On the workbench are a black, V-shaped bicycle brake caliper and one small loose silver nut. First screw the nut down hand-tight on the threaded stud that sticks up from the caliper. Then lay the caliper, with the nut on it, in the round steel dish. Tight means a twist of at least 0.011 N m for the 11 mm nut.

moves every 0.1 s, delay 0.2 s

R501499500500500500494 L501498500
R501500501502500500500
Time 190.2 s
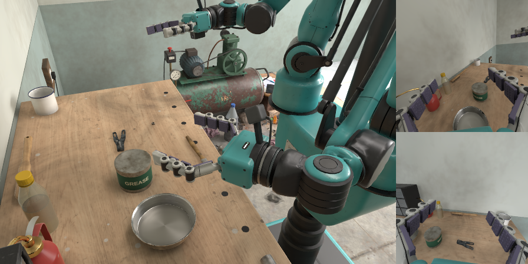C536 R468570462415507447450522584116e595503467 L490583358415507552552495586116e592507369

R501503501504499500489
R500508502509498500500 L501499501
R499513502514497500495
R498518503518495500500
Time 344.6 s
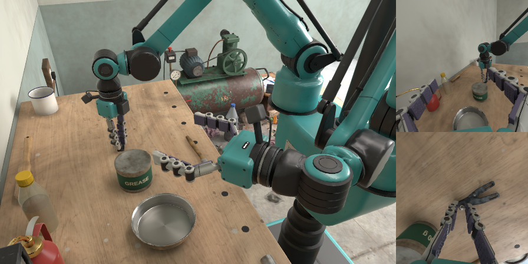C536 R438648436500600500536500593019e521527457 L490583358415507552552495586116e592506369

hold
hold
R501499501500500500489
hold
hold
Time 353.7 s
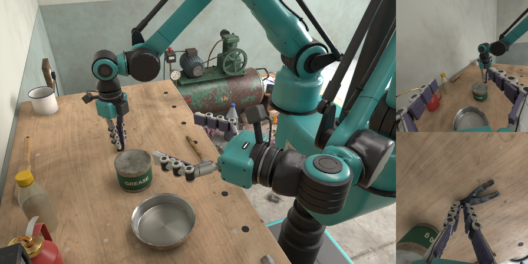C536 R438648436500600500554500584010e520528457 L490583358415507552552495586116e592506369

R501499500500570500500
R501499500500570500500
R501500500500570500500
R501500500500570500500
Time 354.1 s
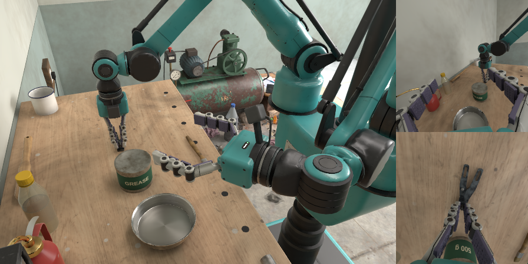C536 R438648436500600500598500521010e520528457 L490583358415507552552495586116e592506369

R501500500500570500500
R501500500500570500500
R501500500500570500500
R501500500499571500500
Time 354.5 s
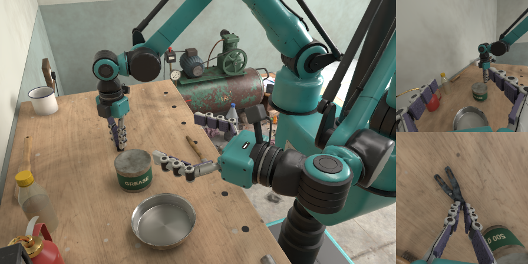C536 R438648436500600500583500444010e520527457 L490583358415507552552495586116e592506369

R501500501499571500500
R501500501499570499500
R501500500499570499500
R501500500500570499500
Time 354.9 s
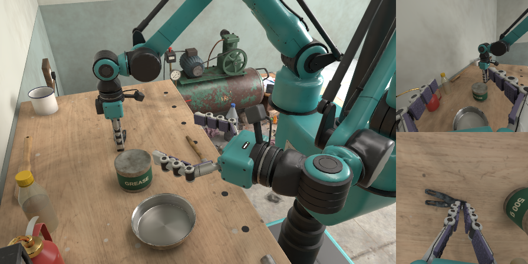C536 R438648436499600500516500401010e520527457 L490583358415507552552495586116e592506369

R501500500500570500500
R501500500500570500500
R501500500500570500500
R501500501499570500500
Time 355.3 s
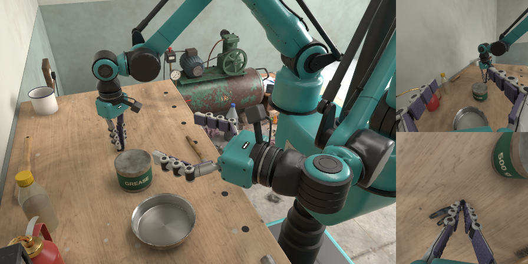C536 R438648436500600500441500420010e520528457 L490583358415507552552495586116e592506369

R501500501499570500500
R501500501499571500500
R501500500500571500500
R501499500500571499500
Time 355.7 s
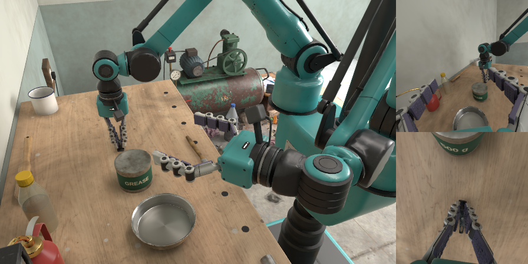C536 R438648436500600500401500487010e520528457 L490583358415507552552495586116e592506369

R501499500500566499500
R501499501500548500500
hold
hold
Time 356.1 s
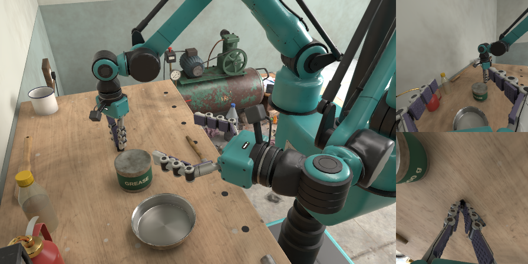C536 R438648436500600500421500561010e520528457 L490583358415507552552495586116e592506369

hold
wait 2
R501498500500500500509
hold
hold
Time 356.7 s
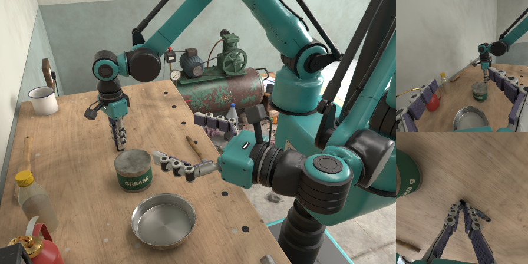C536 R438648436500600500430500572010e520528457 L490583358415507552552495586116e592506369

hold
hold
R500499501
R500499501500488500500
R500499501500467500500
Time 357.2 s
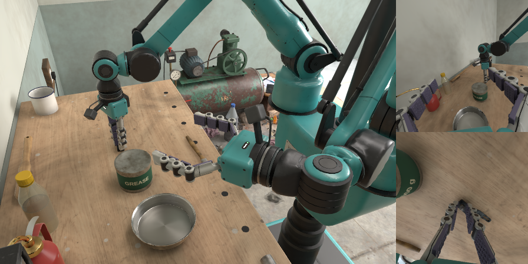C536 R438648436500600500430500572019e520528457 L490583358415507552552495586116e592506369

R501498500500447500500
R501498500500435500500
R501498500500431500500
R501498500500430500500
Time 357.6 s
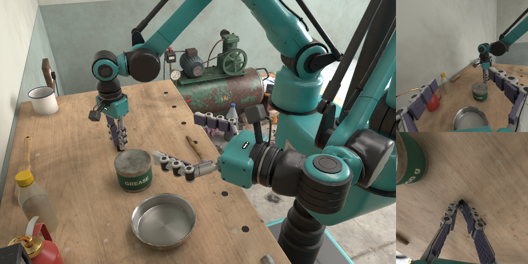C536 R438648436500600500413500549019e520528457 L490583358415507552552495586116e592506369

R501498501500430500500
R501498501500430500500
R501498501500430500500
R501499500500430500500
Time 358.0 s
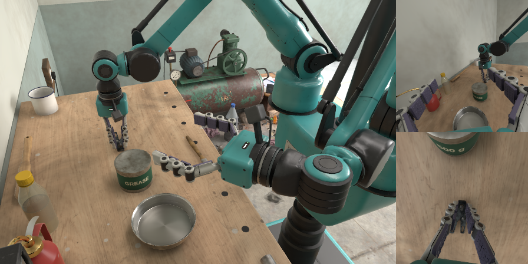C536 R438648436500600500404500472019e520528457 L490583358415507552552495586116e592506369

R501499500500430500500
R501499500500430500500
R501498500500430500500
R501498500500430500500
